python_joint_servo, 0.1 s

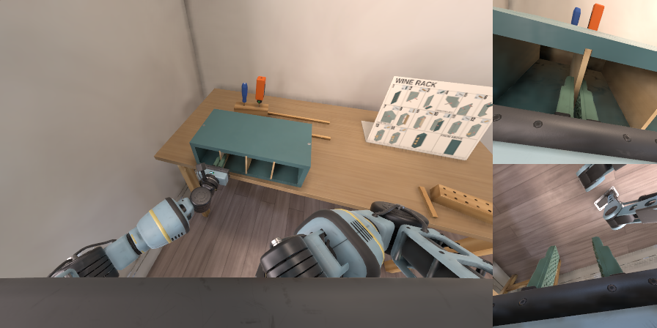R joints 74 19 -83 144 60 -115 51, 208 -61 105, -1 1 -100, -91 43 1, 50. L joints 52 23 -56 83 115 31 102, 644 98 67, 96 -26 -1, -26 -96 0, 5. Torso joints 428. Base. Head 0 50. Camera 180 0 572, 64 0 -77, 0 -100 0
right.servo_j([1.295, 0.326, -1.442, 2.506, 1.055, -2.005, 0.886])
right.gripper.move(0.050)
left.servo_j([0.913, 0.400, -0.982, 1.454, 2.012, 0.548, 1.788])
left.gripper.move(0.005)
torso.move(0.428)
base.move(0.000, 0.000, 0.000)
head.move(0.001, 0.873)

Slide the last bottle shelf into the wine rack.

right.servo_j([1.294, 0.329, -1.442, 2.506, 1.054, -2.002, 0.883])
left.servo_j([0.924, 0.388, -0.978, 1.435, 2.004, 0.540, 1.795])
left.gripper.move(0.000)
